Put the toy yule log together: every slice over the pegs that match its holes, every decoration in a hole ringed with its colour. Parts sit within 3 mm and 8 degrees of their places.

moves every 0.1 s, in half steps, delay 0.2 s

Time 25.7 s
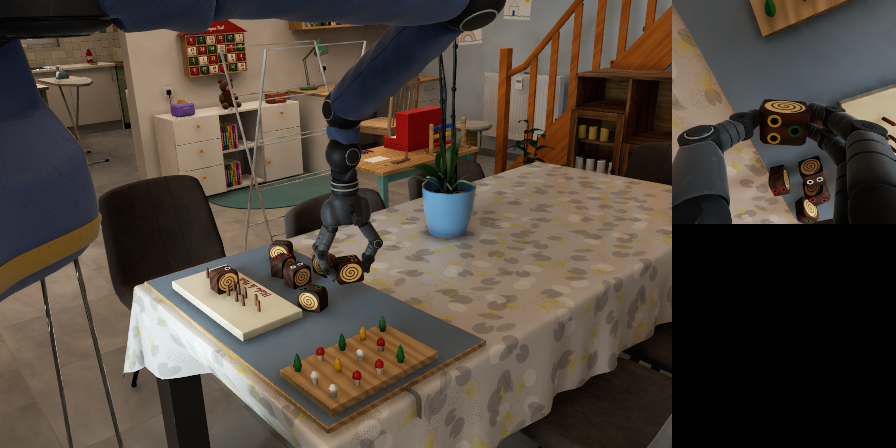C520 R496635558500600501405500470055t500461676i515539678m485538678e543490482

R367494528498476500500e437506581
R367500528500476500500e433510580
R368500526500478500500e430514576
R365502527500478500500e422518578
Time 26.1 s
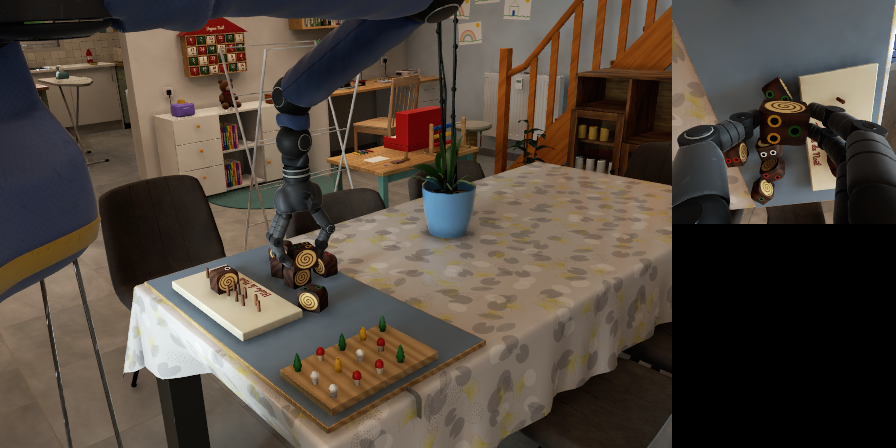C520 R470631565500600500411500455055t500461676i515539678m485538678e530490498

R371504527500480500500e420518574
R381508525500484502500e424518565
R410514519500488502500
R443516512502492500500
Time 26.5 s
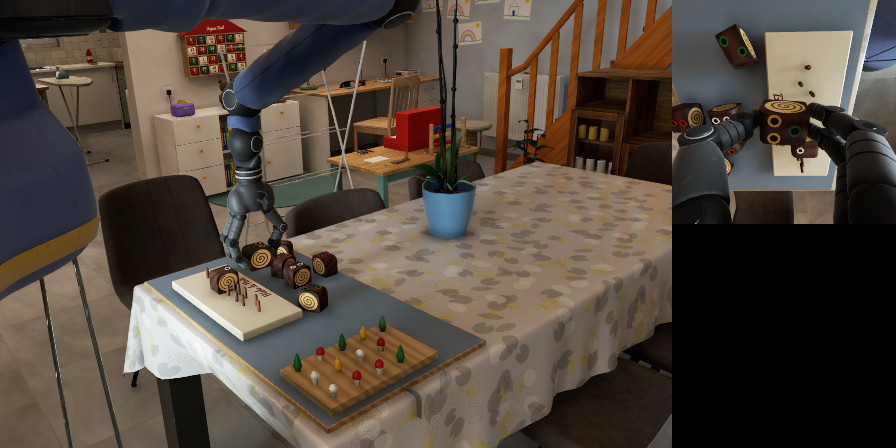C520 R443633570500600500419500442055t500461676i515539678m485538678e513493514

R474512503502496500500
hold
R500498498
hold
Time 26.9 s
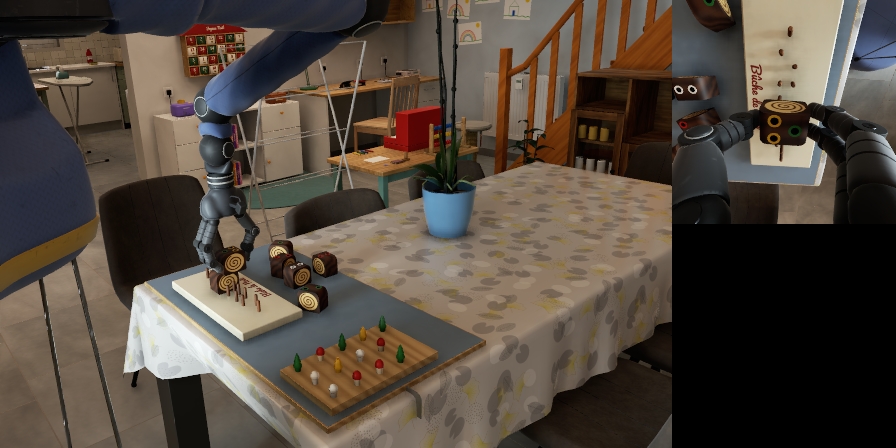C520 R432636573500600500422500438055t500461676i515539678m485538678e508495518

hold
hold
hold
hold
hold
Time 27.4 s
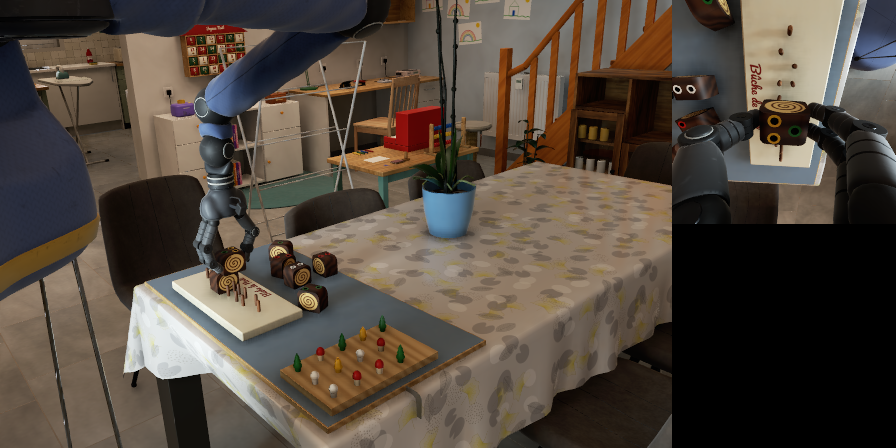C520 R432636572500600500422500438055t500461676i515539678m485538678e508495518

hold
hold
R497498497
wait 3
R498510498498500500500
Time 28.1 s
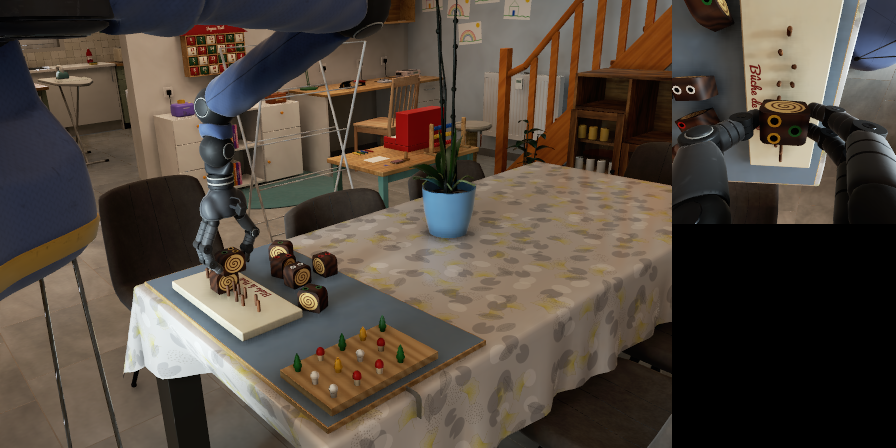C520 R432636572500600500422500438055t500461676i515539678m485538678e508495517

R498524500
R496532501
R495526503
R494522501500500500500
R494516499
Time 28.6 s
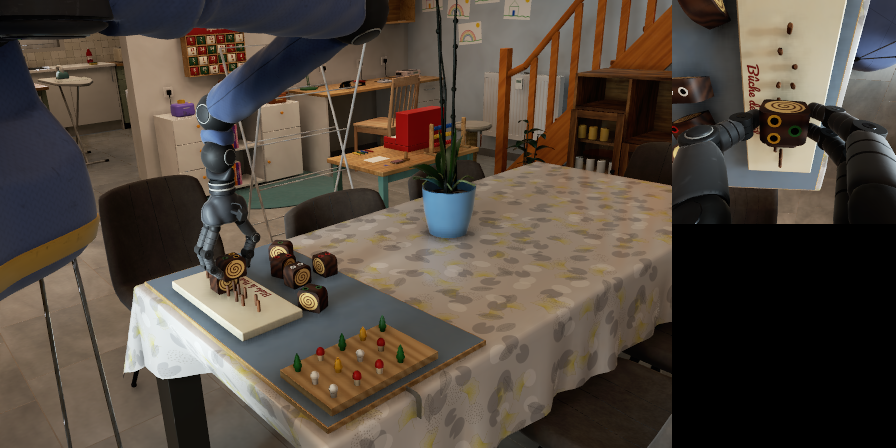C520 R432641572500600499422499438055t500461676i515539678m485538678e506500518

R496512499
R498512498
R498520500
R498530498
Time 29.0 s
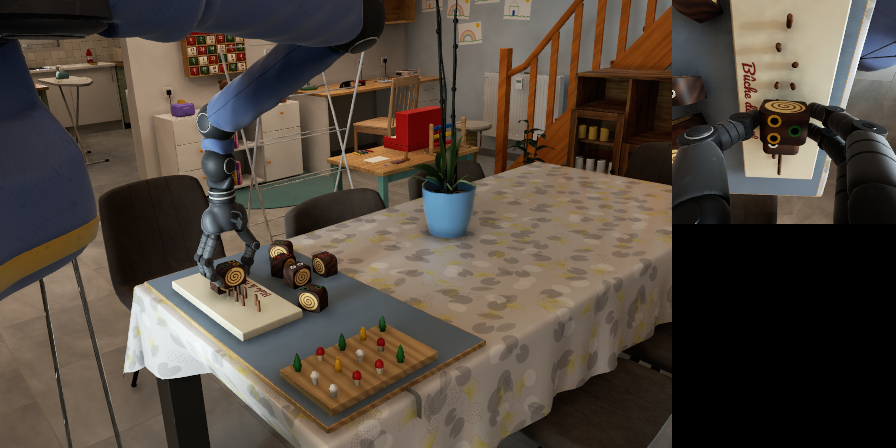C520 R432645573500600499422499438055t500461676i515539678m485538678e505502518

R498528498e491518504
R498518498
R498508498
hold
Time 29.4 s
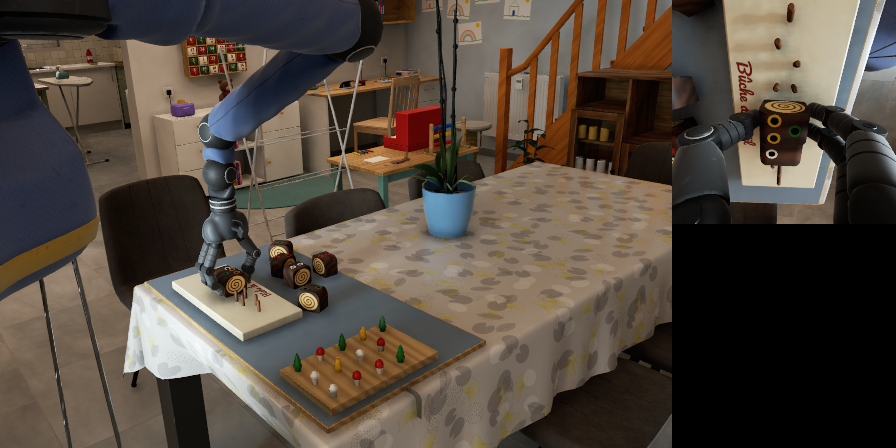C520 R432651573500600499422499438055t500461676i515539678m485538678e504506519

hold
Rt500505499i500496499m500496499
R500496498t500501500i500500501m500500501
Rt500499500i500502500m500502500
R498490500t500497500i500503500m500503500
R498470498t500496500i500503500m500503500
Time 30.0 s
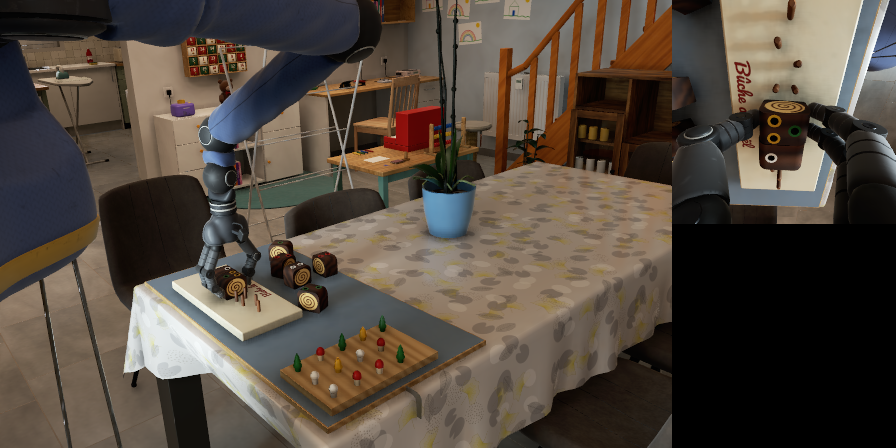C520 R432651573500600499422499438058t500460677i515540679m485540679e504506519

R498444498500496500500t500492500i500507500m500507500
R503416497500478500500
R513406495500458500500t500496500e519424494
R535420491500440500500e524418489
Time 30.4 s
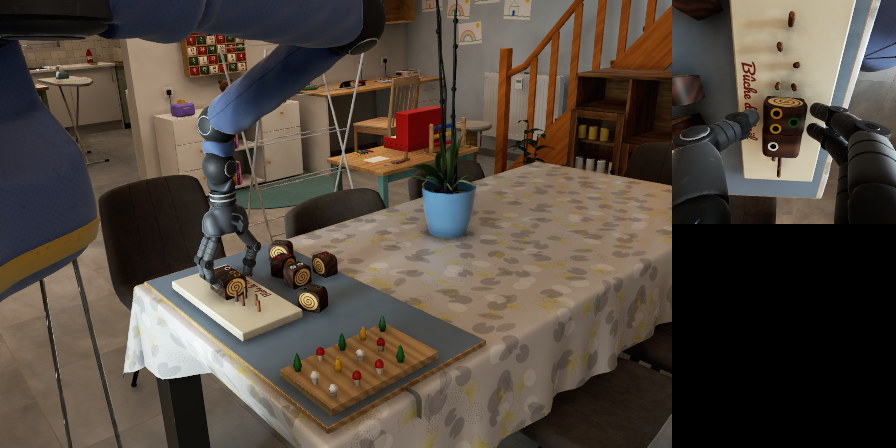C520 R432642572500600500426499433071t500452676i515546679m485546678e507499518

R554448486498428498500
R568476484498424498500
R570496483500424500500
R568508484500422500500e540490467
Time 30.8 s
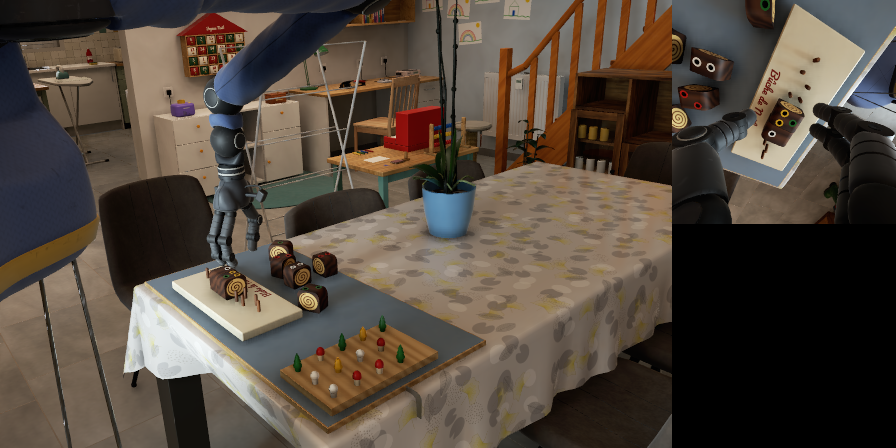C520 R443630570500600500465500406073t500451676i515547678m485547678e512484514

R566514482500422500500e540510465
R564516482500424500500
R566518482500422498500e545526460
R564514484500422498500
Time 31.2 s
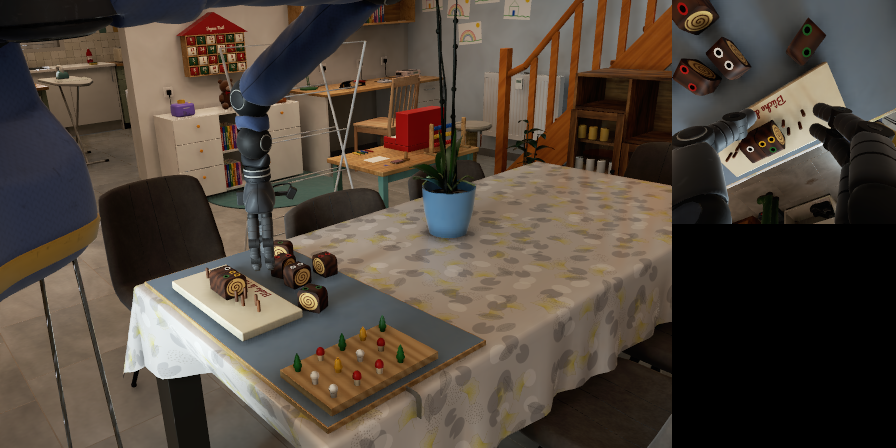C520 R457633567500600500520500402073t500451676i515547678m485547678e521483507

R568520482500424500500e544530456
R570520483502426500500e543528454
R570526481500430500500
R552528487500444500500
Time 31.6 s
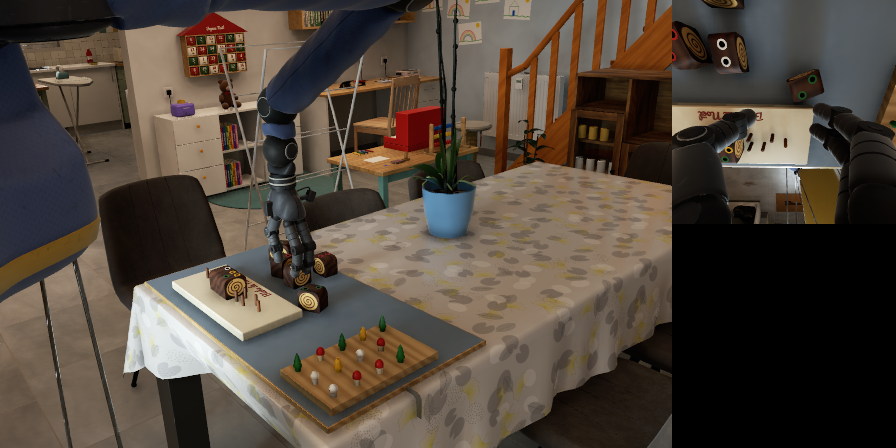C520 R472637564500600500569500427073t500451676i515548678m485547678e530487498

R531524491500462500500e518534478
R513514495502482498500e513534483
hold
hold
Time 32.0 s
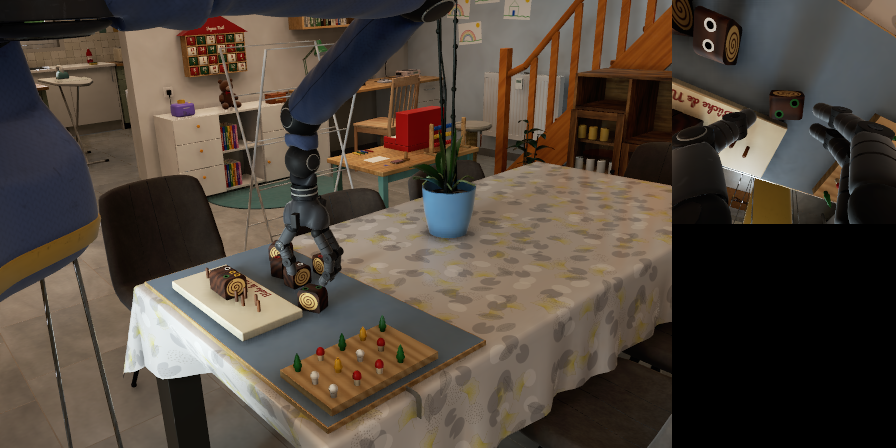C520 R480643562500600500587500451074t500451676i515548678m485547678e534491494

R495498497500500500500
hold
hold
hold
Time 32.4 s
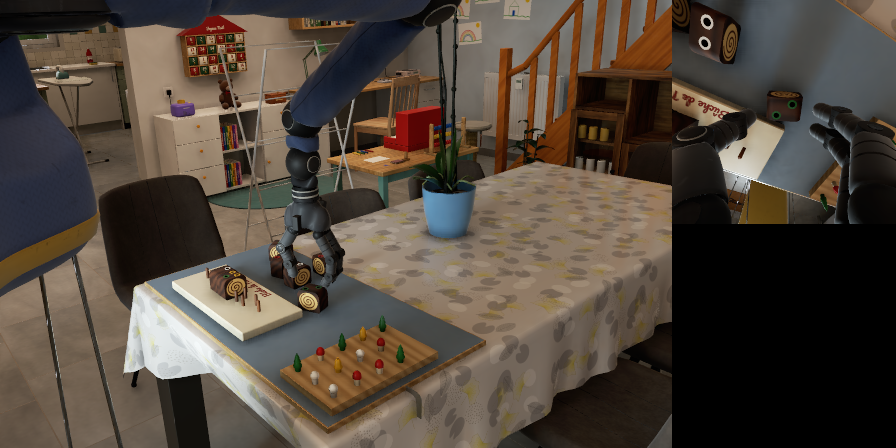C520 R480643562500600500587500451074t500451676i515548678m485547678e534491494

hold
hold
R496496501
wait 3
R498516498
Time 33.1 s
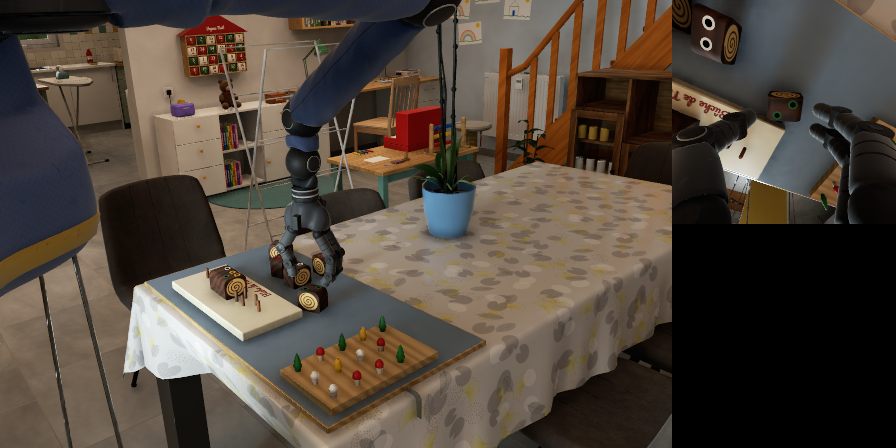C520 R480643562500600500587500451074t500451676i515548678m485547678e533491494

R498538498
R498554498
R500558500
R498548500
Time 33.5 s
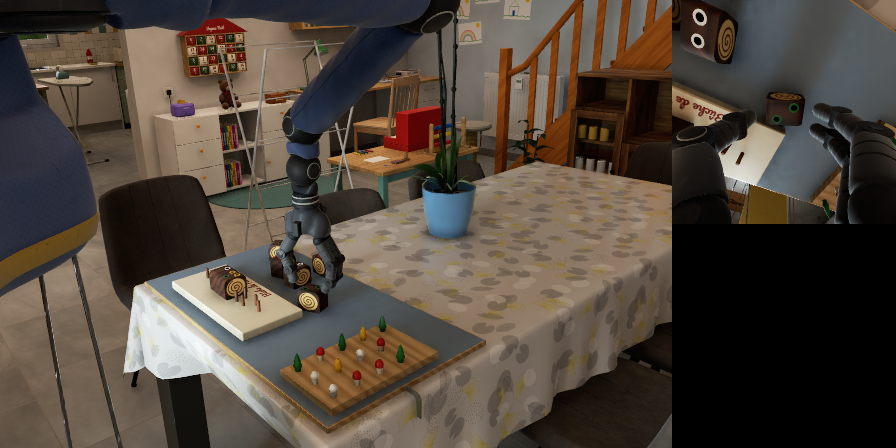C520 R480649562500600500587500451074t500451676i515548678m485547678e532496495

R498534498
R498514498
hold
R498496498
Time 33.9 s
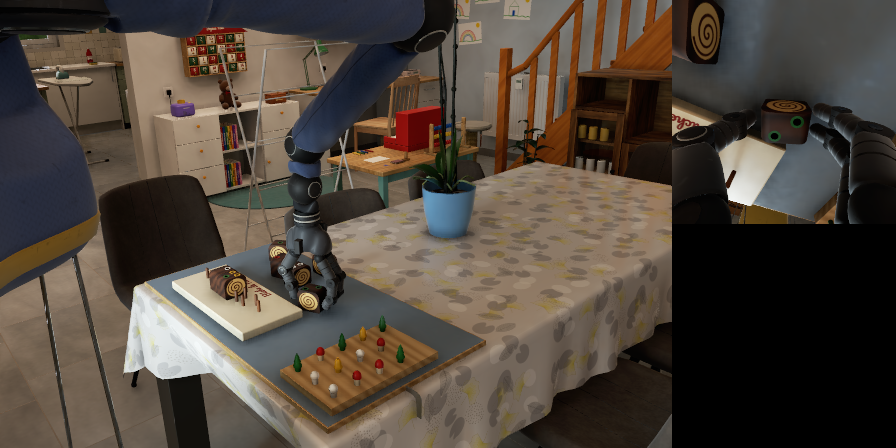C520 R480658562500600500587500451074t500451676i515548678m485547678e530501496

hold
Rt500504500i500496500m500496500
Rt500505500i500495500m500495500
Rt500505500i500495500m500495500
Rt500505500i500495500m500495500
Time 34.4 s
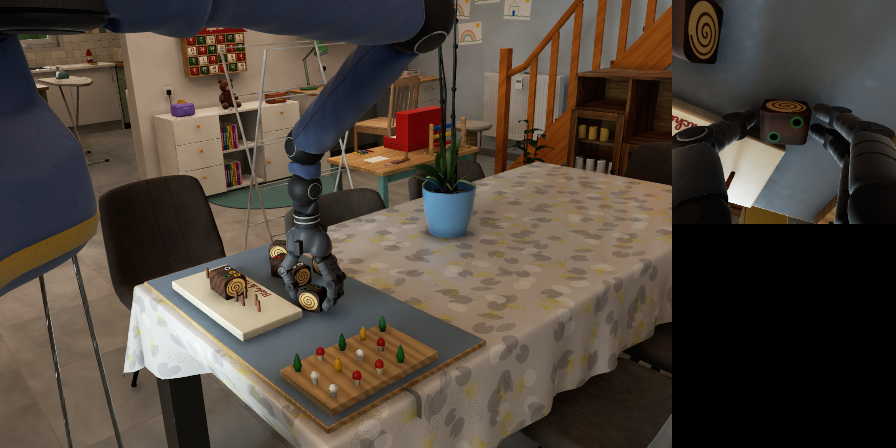C520 R480658562500600500587500451070t500453677i515546678m485546678e531501496

Rt500505500i500495500m500495500
Rt500505500i500494500m500495500
Rt500505500i500494500m500494500
Rt500502499i500498499m500498499
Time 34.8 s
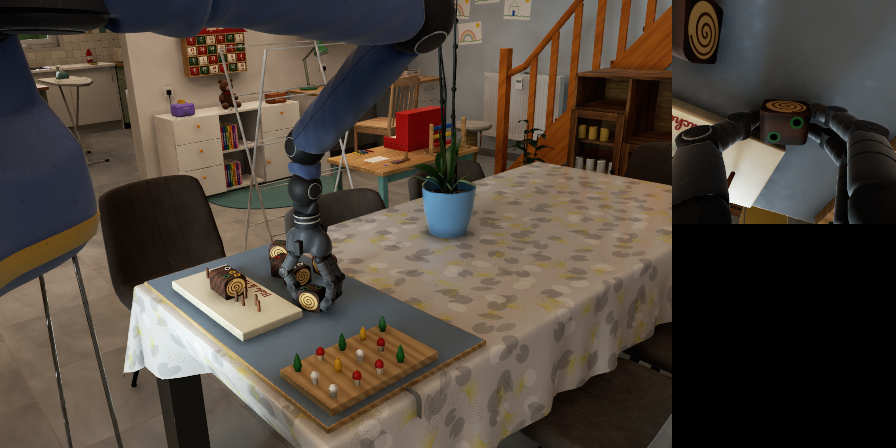C520 R480658562500600500587500451058t500460677i515540679m485540679e531501496

Rt500506499i500496499m500496499
Rt500510498i500493498m500493498
hold
Rt500511498i500492499m500492499
hold
R498494498
R498486498500502500500
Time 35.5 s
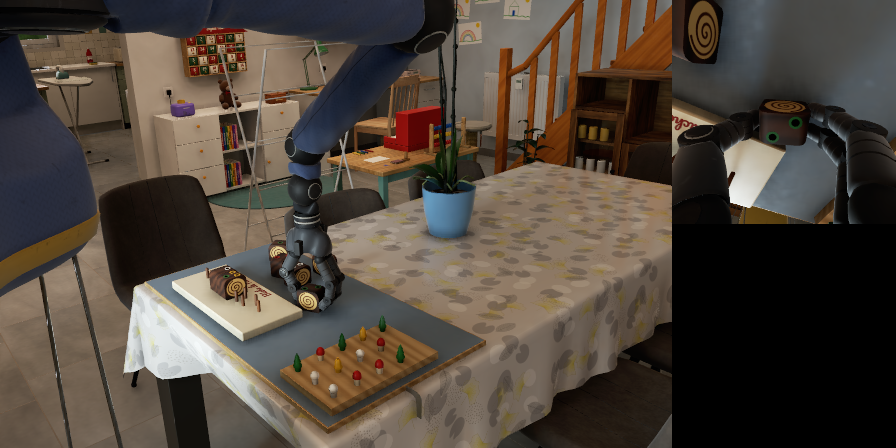C520 R480658562500600500587500451055t500461677i515539678m485539678e531501496

R498468498500504500500
R494450501500510500500
R477428509500532500500
R455416518500556500500e496474509
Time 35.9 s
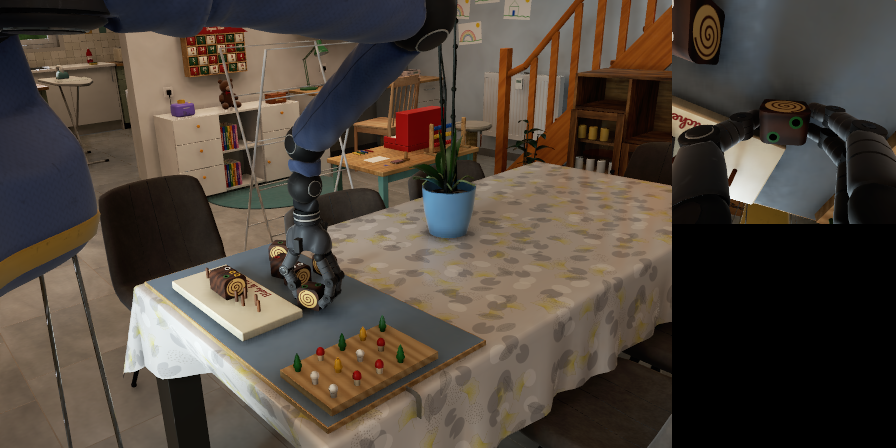C520 R480654562500600500586500449055t500461677i515539678m485539678e532498495

R432428527500568500500e481486525
R419448533498572500500
R416468536498574500500
R418478536498574500500
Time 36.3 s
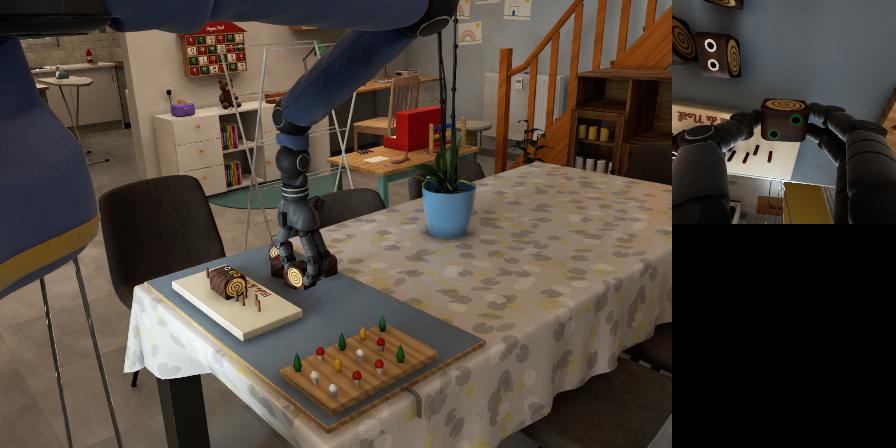C520 R470639566500600501560501420055t500461677i515539678m485539678e529495498

R419486533500572500500
R419488532500572500500
R417490534500574500500e446530544
R417492534500574500500
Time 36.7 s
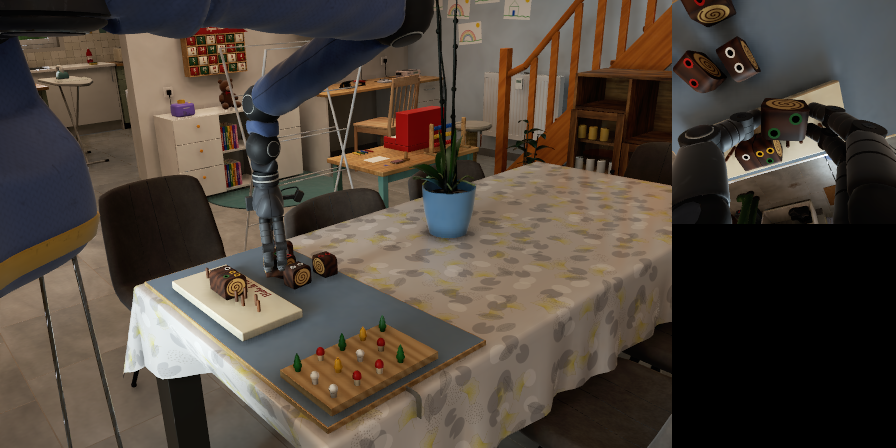C520 R453635574500600500511500401055t500461677i515539678m485539678e520501507

R414490537502574500500
R409492536502572500500
R408492538500570500500
R412496537500566500500e426514548
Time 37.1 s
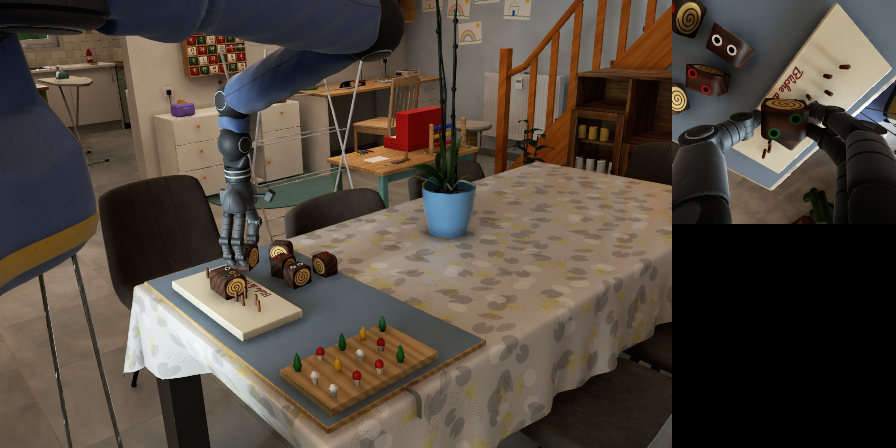C520 R436634581500600500458500409055t500461677i515539678m485539678e508508515

R431506529500552500500e434496545
R453510518502534498500e451498531
R477510507500516500500e474510514
Re493504504
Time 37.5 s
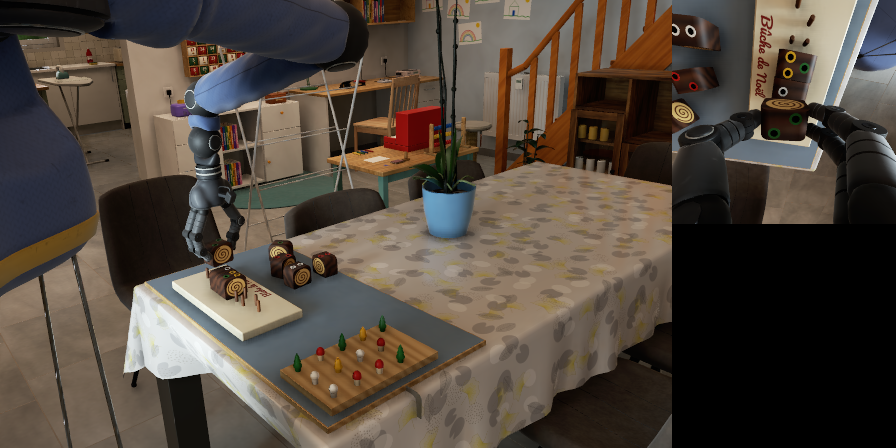C520 R421635588500600500425500434055t500461677i515539678m485539678e495509524

hold
R498496498502500500500
hold
hold
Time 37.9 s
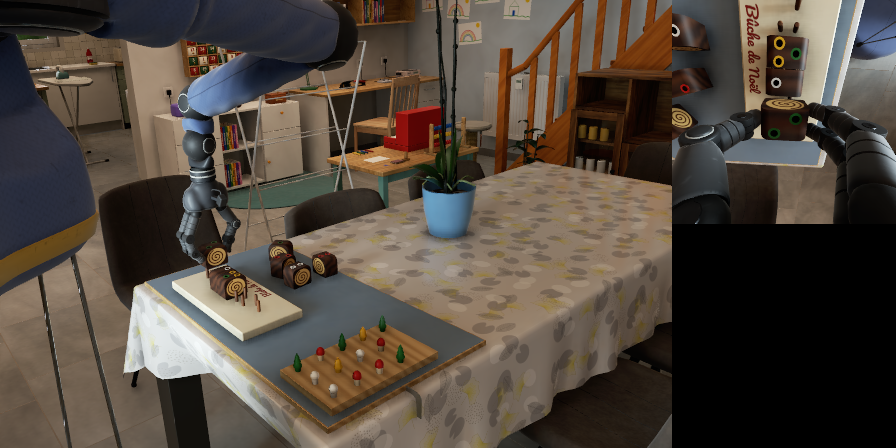C520 R419636589500600500422500438055t500461677i515539678m485539678e494509524

R498498498
hold
hold
hold
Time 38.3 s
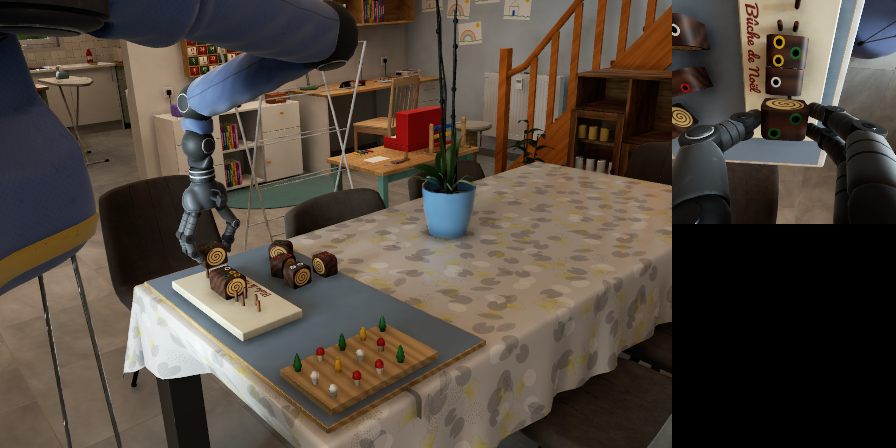C520 R419636589500600500422500438055t500461677i515539678m485539678e494509524

hold
R498504502496500501500
R499514504494500501500
R500522502494500501500
R501522496
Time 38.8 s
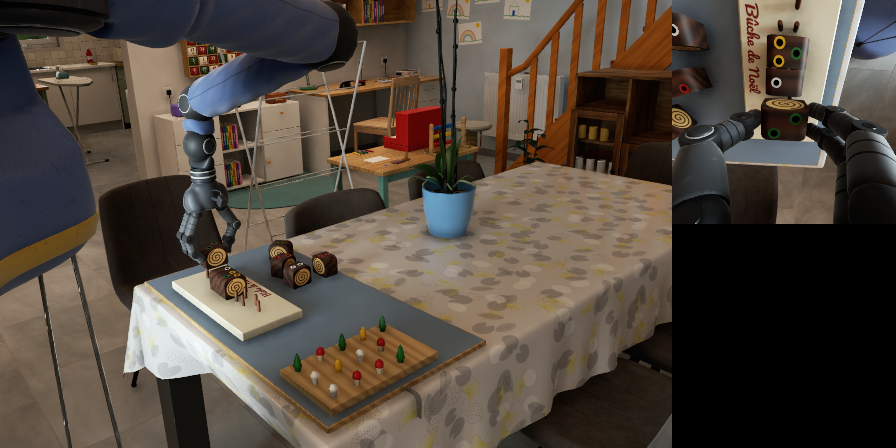C520 R419638589499600498422498438055t500461677i515539678m485539678e493510524

R501518496
R499514496
R498512498
R498514498
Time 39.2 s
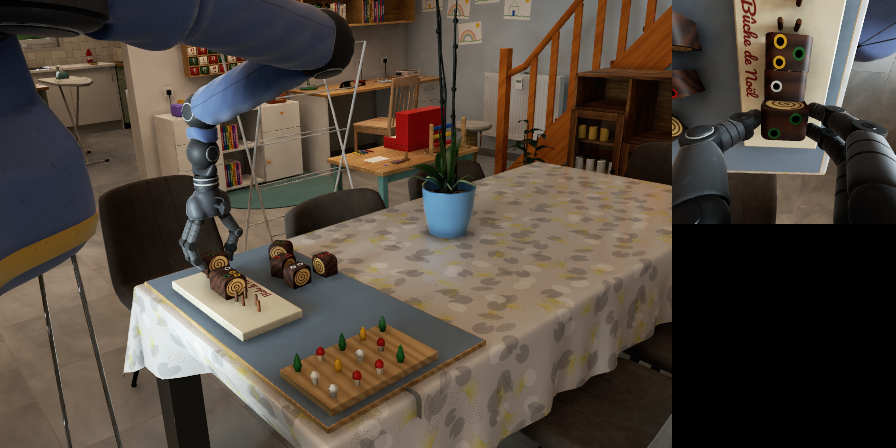C520 R420642589499600497422497438055t500461677i515539678m485539678e492513524

R498522500
R498528500
R498526498
R498518498
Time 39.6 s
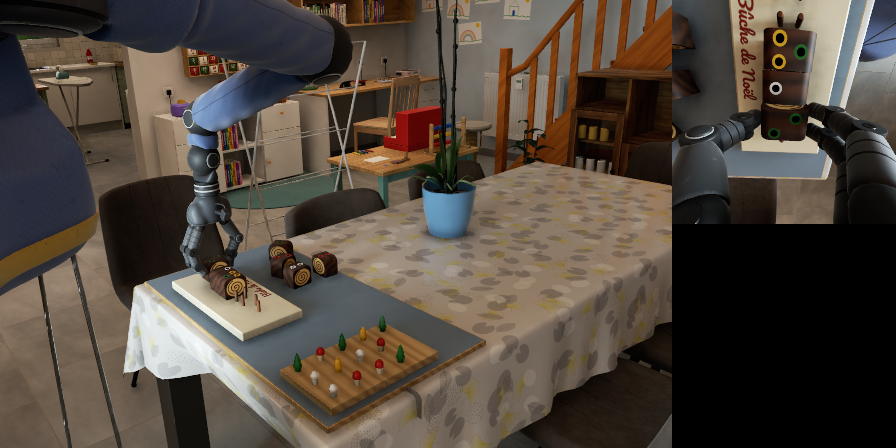C520 R419647589499600497422497438055t500461677i515539678m485539678e491516524

hold
hold
R498498498
hold
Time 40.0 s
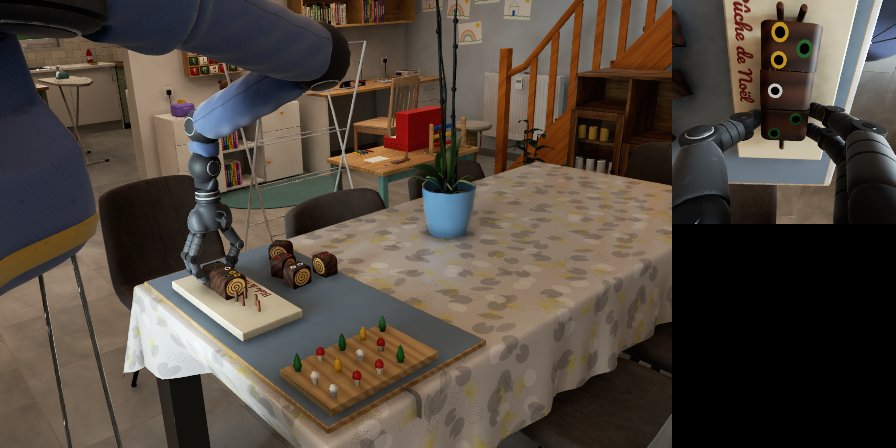C520 R419650589499600497422497438055t500461677i515539678m485539678e490518524

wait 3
R500500498
hold
hold
Rt500508499i500494499m500494499
R498498498t500503500i500498500m500498500
R498496498t500499500i500501500m500501500
R498490498t500498500i500502500m500502500
R498470498t500497500i500503500m500503500
R500442498500498500500t500496500i500504500m500504500
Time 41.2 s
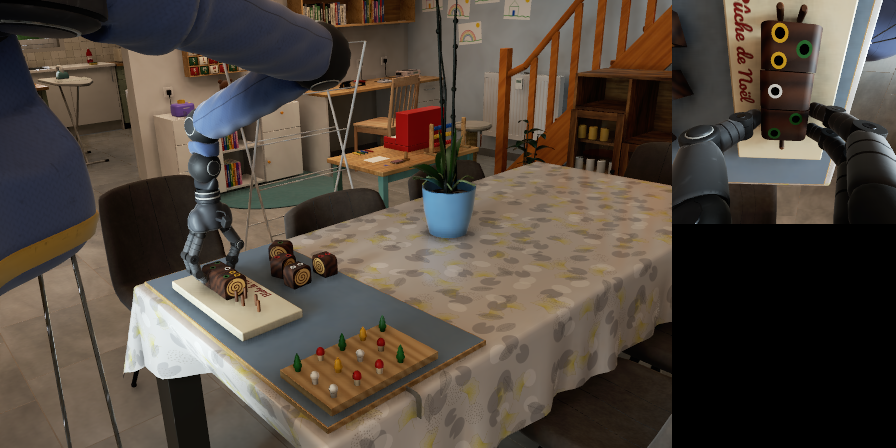C520 R420649589499600497422497438059t500459677i515541679m485540678e491518524

R506406501500484500500t500493500i500507500m500507500
R520386506502466498500t500494500
R555400517500446498500e528414498
R590430528500434500500i500501500m500501500e535422491
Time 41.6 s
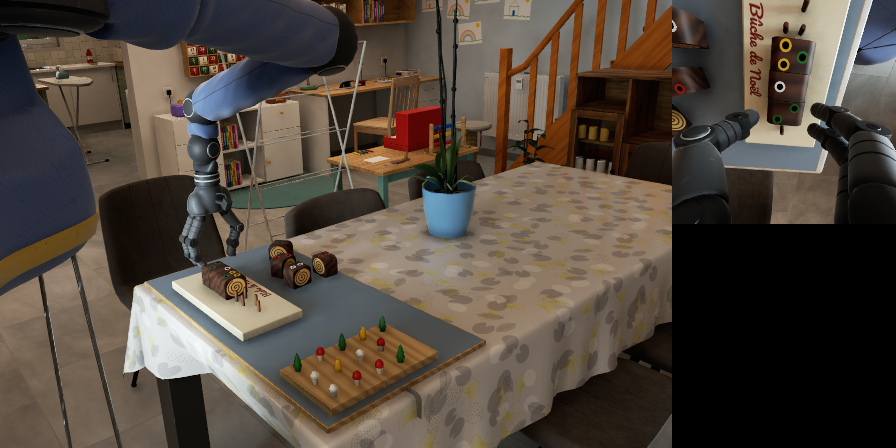C520 R422633589500600498429498429071t500453677i515547679m485546678e495507524

R614472537500426500500
R621504540500424500500
R619528538500424500500
R614530537502424500500
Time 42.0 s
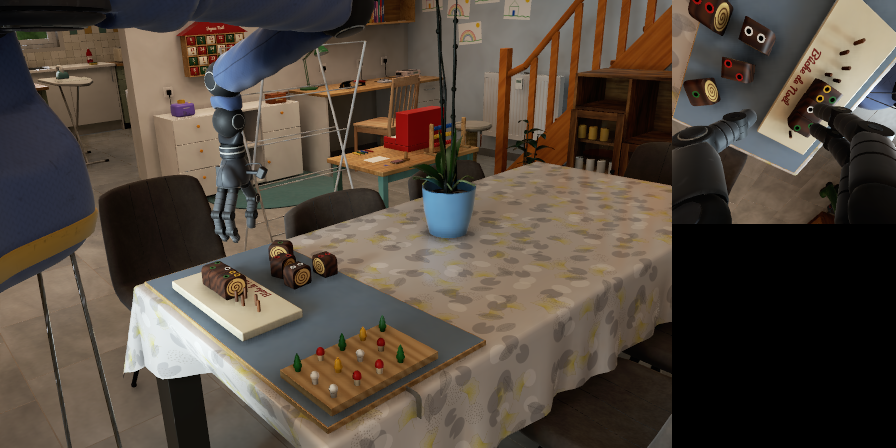C520 R443626597501600498473498404073t500452677i515548679m485548678e503494521

R616534537502422500500
R616536537502424502500
R616538537502428502500e495502503
R605538533504438499500
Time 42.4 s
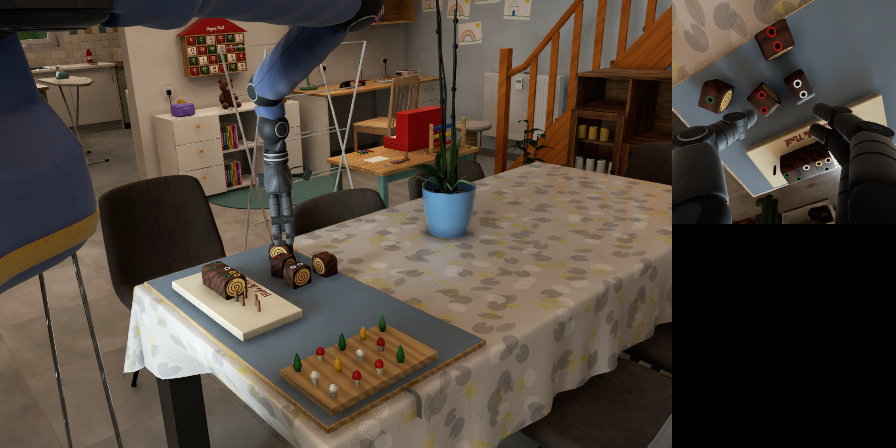C520 R468634605500600499528499404074t500452677i515548679m485548678e505493519

R577534525504456499500
R546530515502472500500e489536504
R518518506502486500500
R502506500
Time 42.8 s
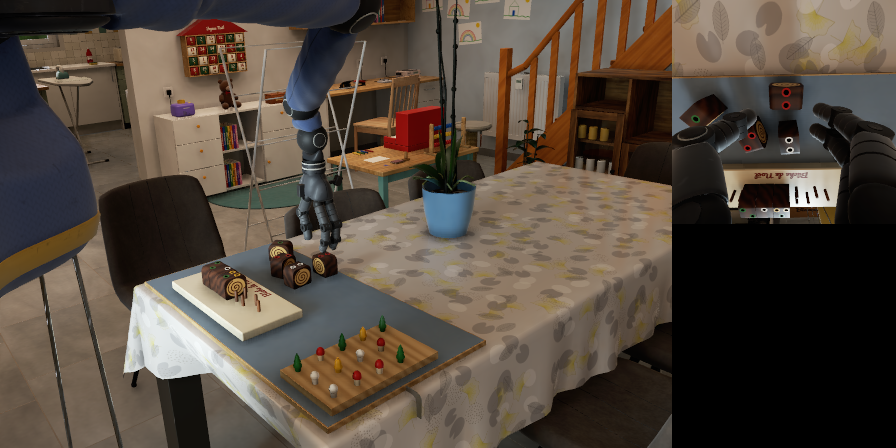C520 R485641611499600499559500419074t500452677i515548679m485548678e504495520

R498496498
hold
hold
hold
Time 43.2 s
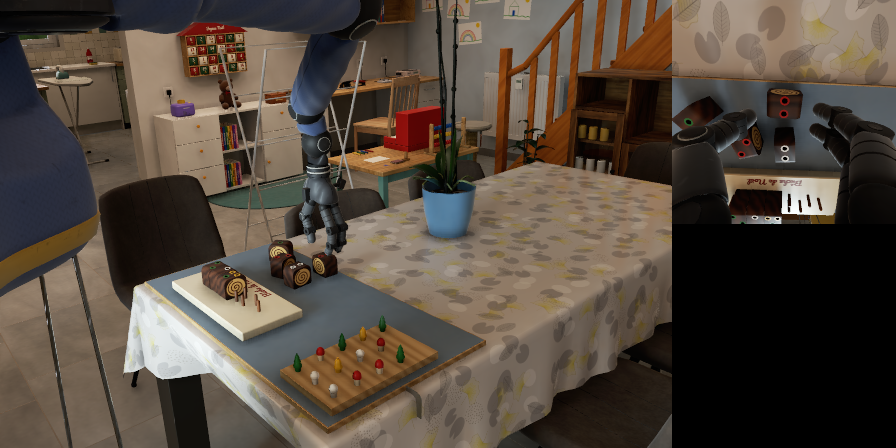C520 R486643611499600500561500420074t500452677i515548679m485548678e504496520

R500516502
R504536501
R502556500
R500560500
R496550499
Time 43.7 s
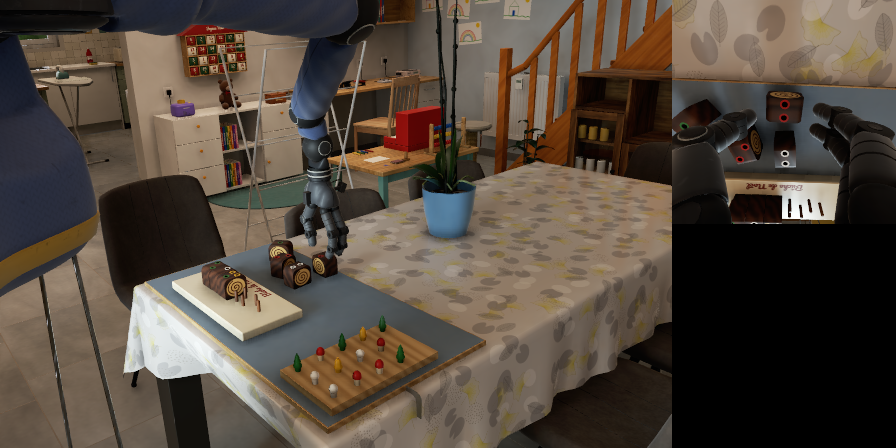C520 R487648611499600500561500420074t500452677i515548679m485548678e501501521

R498530498e484544501
R498512498
hold
R498496498
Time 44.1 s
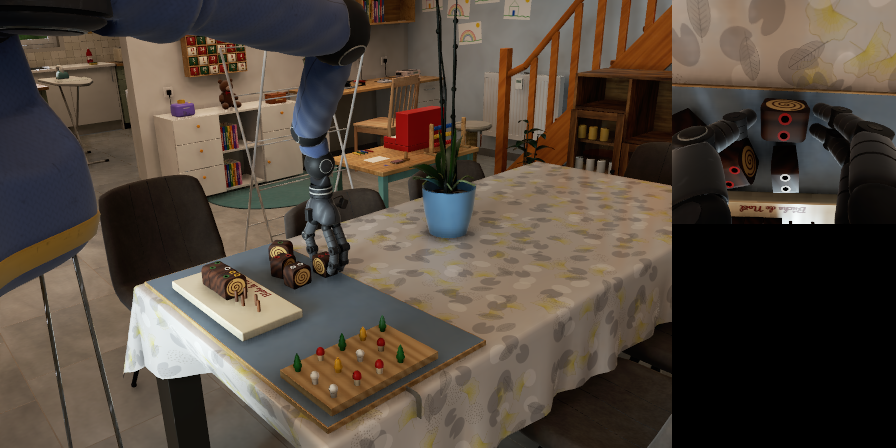C520 R487657612499600500561500420074t500452677i515548679m485548678e499509521

hold
hold
hold
hold
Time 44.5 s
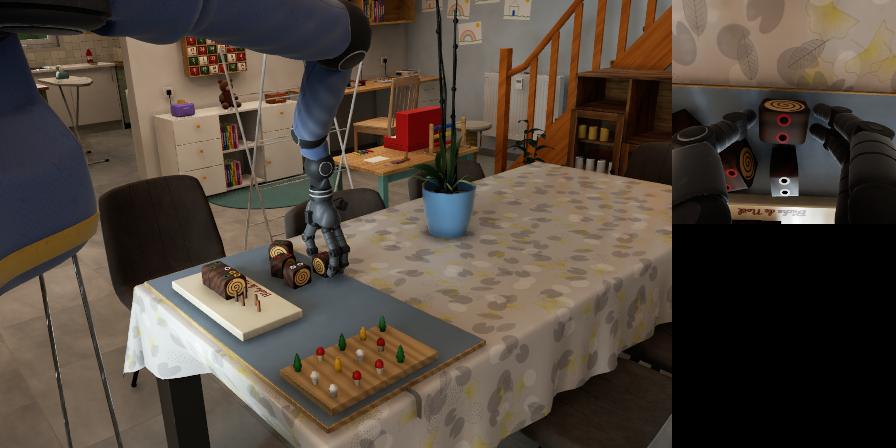C520 R487658611500600500561500420074t500452677i515548679m485548678e499509521

R498494500
hold
R498496498
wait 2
Rt500505500i500495500m500495500
hold
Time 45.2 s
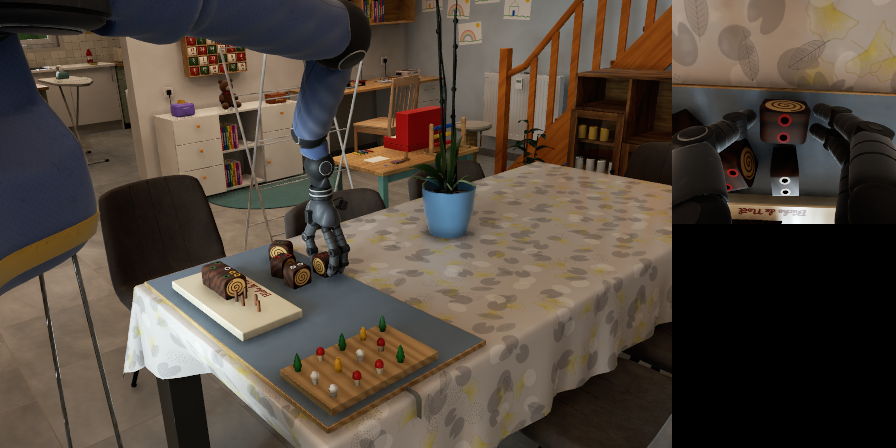C520 R487658612500600500561500420074t500452677i515548679m485548678e499509521

Rt500505500i500495500m500495500
Rt500505500i500495500m500495500
Rt500505500i500495500m500495500
Rt500505500i500494500m500494500
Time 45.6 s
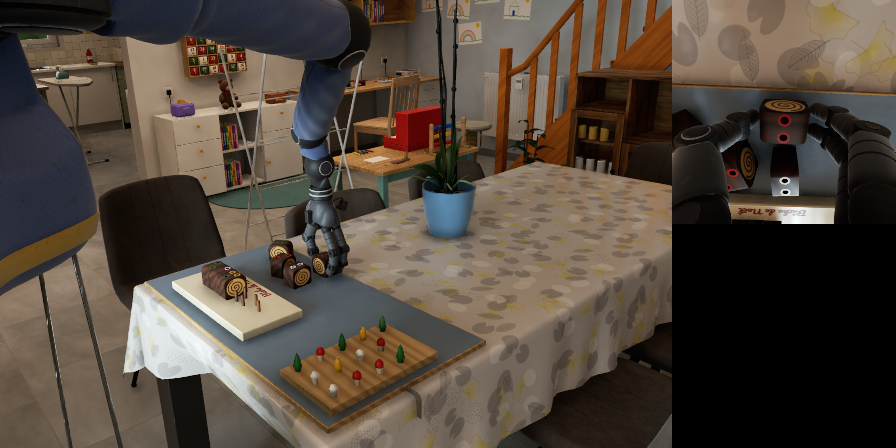C520 R487658612500600500560500420062t500457677i515542679m485542679e499509521

Rt500501500i500494500m500494500
Rt500503499i500498499m500498499
Rt500507499i500496499m500496499
Rt500512497i500494498m500494498
Ri500492498m500493498
Ri500491498m500491498
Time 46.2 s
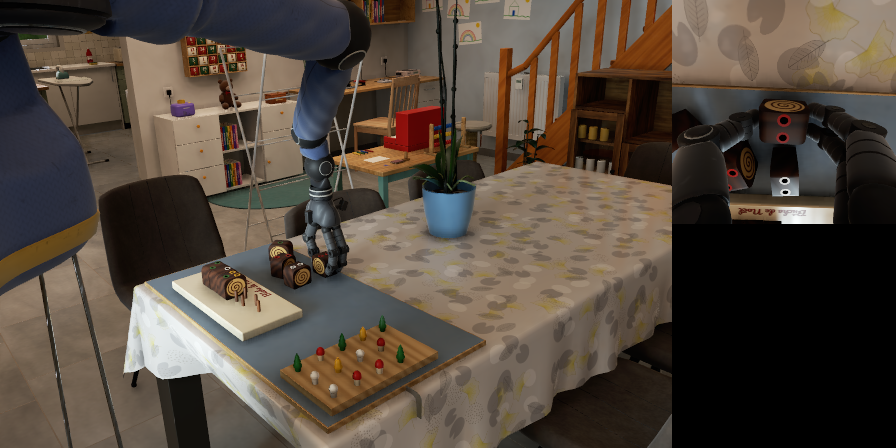C520 R487658612500600500561500420056t500460677i515539678m485539678e499509521

R498494498t500510498
R498490498
R498474498
R498452498
R493420497500510500500
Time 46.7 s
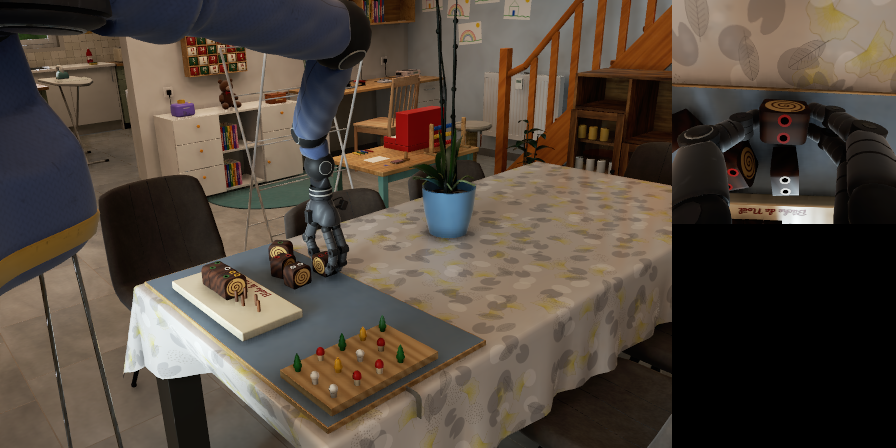C520 R487657612500600500561500420055t500461676i515539678m485539678e500507521

R484390493500526500500
R455382489500544500500
R419402482498558500500
R387436479498568500500
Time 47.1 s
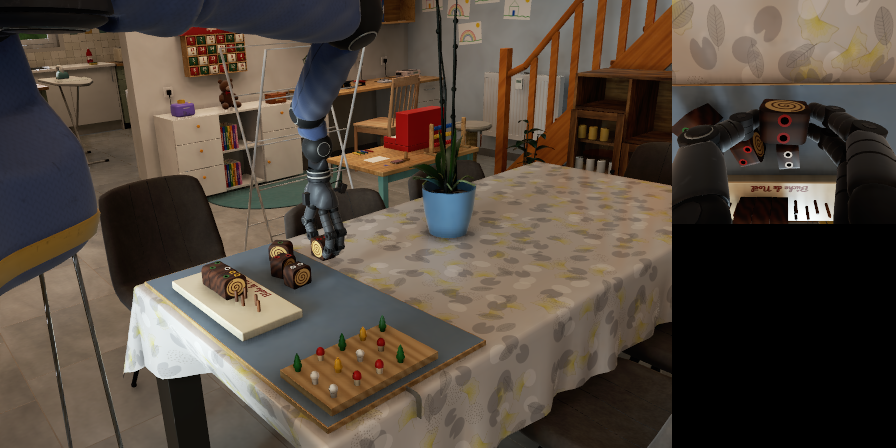C520 R485639611500600501550501413055t500461676i515539678m485539678e508495517

R370468476498574500500
R360492475498578500500e464534522
R359506473498578500500
R359512473498578502500
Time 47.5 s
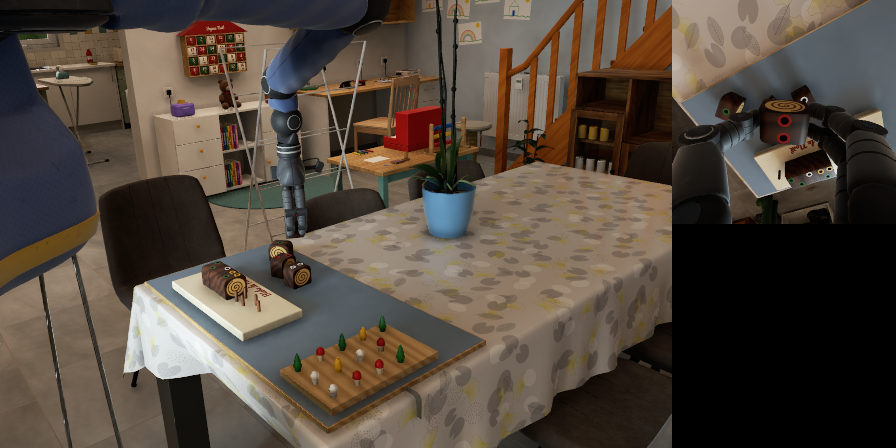C520 R462628607500600501503501400055t500461676i515539678m485539678e505496519

R363516472498578502500
R363514472498574500500
R370516474500566500500e437544530
R387520479500552500500e437520532
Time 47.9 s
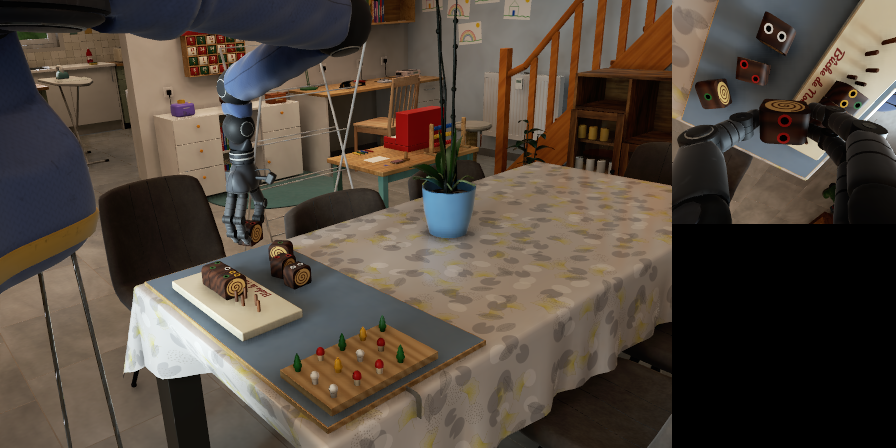C520 R434630601500600500449500414055t500461676i515539678m485539678e495507523

R423524486500536500500e450508525
R460516492500520500500e472506512
R485508495
hold
